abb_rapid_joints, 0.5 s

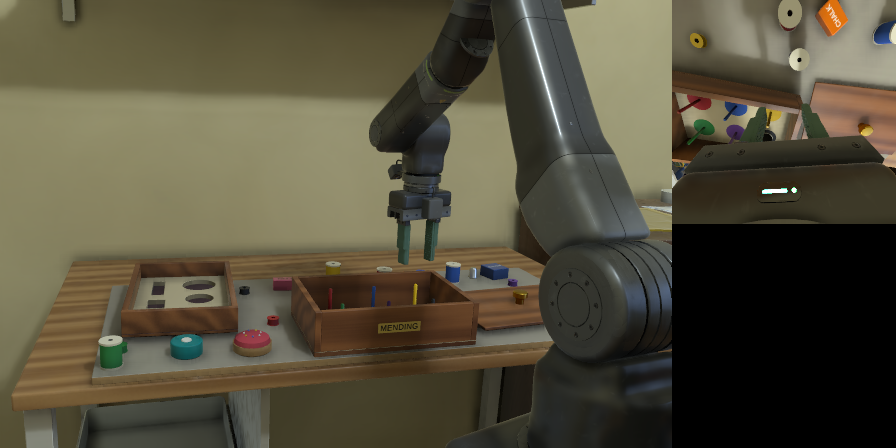R joints 9 41 82 0 58 -9, 562 -147 113, -1 0 -100, 0 -100 0, 50. Torso joints 453. Base. Camera -307 580 421, 82 -52 -22, -53 -85 4
MoveAbsJ [9.1,40.6,81.8,0.0,58.0,-9.2], vmax, fine, tool0;
g_MoveTo 49.8;
Set_torso [453.0];
Set_base [0.0,0.0,0.0];

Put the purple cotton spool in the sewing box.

MoveAbsJ [11.1,49.5,69.8,0.2,60.6,-11.2], vmax, fine, tool0;
Set_base [0.1,0.1,0.0];
